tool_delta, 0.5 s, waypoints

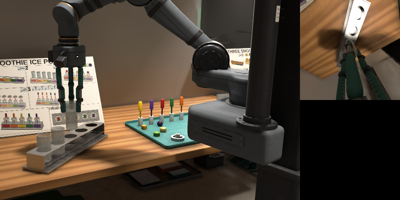R -250 300 1161, 0 100 -1, 78 0 62, 39. Base. Camera 445, 0 23 97, 100 -2 0

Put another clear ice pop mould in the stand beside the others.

R490490516500500500495
